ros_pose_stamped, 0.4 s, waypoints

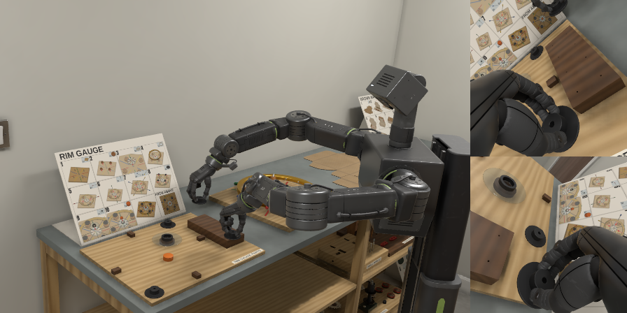R 647 -204 89, 1 0 -100, 86 51 0, 18, tips 13 24 104, 20 54 105, 5 55 105, -8 33 50, -18 34 45. L 513 35 89, 0 0 -100, -83 56 0, 18, tips 13 -24 104, 20 -54 105, 5 -55 105, -8 -34 50, -18 -34 44. Base. Camera 461 1441 787, 4 -95 -31, -100 -6 7
right_pose: {position: {x: 0.6465, y: -0.2044, z: 0.0893}, orientation: {x: 0.494, y: 0.869, z: 0.000, w: 0.004}}
right_gripper: {position: 0.0183}
right_thumb: {thumb_x: 0.0131, thumb_y: 0.0235, thumb_z: 0.1042}
right_index: {index_x: 0.0201, index_y: 0.0542, index_z: 0.1052}
right_middle: {middle_x: 0.0052, middle_y: 0.0546, middle_z: 0.1049}
right_ring: {ring_x: -0.0083, ring_y: 0.0333, ring_z: 0.0496}
right_little: {little_x: -0.0181, little_y: 0.0340, little_z: 0.0446}
left_pose: {position: {x: 0.5130, y: 0.0355, z: 0.0888}, orientation: {x: -0.468, y: 0.884, z: 0.000, w: 0.002}}
left_gripper: {position: 0.0180}
left_thumb: {thumb_x: 0.0128, thumb_y: -0.0242, thumb_z: 0.1041}
left_index: {index_x: 0.0198, index_y: -0.0543, index_z: 0.1049}
left_middle: {middle_x: 0.0055, middle_y: -0.0553, middle_z: 0.1049}
left_ring: {ring_x: -0.0080, ring_y: -0.0336, ring_z: 0.0499}
left_little: {little_x: -0.0178, little_y: -0.0337, little_z: 0.0445}
base: {forward: 0.0000, left: 0.0000, turn_left: 0.000}

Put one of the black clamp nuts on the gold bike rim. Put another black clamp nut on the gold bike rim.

right_pose: {position: {x: 0.6294, y: -0.2286, z: 0.1322}, orientation: {x: 0.520, y: 0.854, z: 0.000, w: -0.001}}
right_gripper: {position: 0.0033}
right_thumb: {thumb_x: 0.0142, thumb_y: 0.0369, thumb_z: 0.1003}
right_index: {index_x: 0.0190, index_y: 0.0464, index_z: 0.1031}
right_middle: {middle_x: 0.0054, middle_y: 0.0474, middle_z: 0.1022}
right_ring: {ring_x: -0.0083, ring_y: 0.0343, ring_z: 0.0476}
right_little: {little_x: -0.0181, little_y: 0.0350, little_z: 0.0426}
left_pose: {position: {x: 0.4987, y: 0.0074, z: 0.1322}, orientation: {x: -0.401, y: 0.916, z: 0.000, w: 0.002}}
left_gripper: {position: 0.0031}
left_thumb: {thumb_x: 0.0142, thumb_y: -0.0378, thumb_z: 0.1001}
left_index: {index_x: 0.0188, index_y: -0.0478, index_z: 0.1031}
left_middle: {middle_x: 0.0053, middle_y: -0.0474, middle_z: 0.1019}
left_ring: {ring_x: -0.0080, ring_y: -0.0345, ring_z: 0.0482}
left_little: {little_x: -0.0179, little_y: -0.0346, little_z: 0.0429}
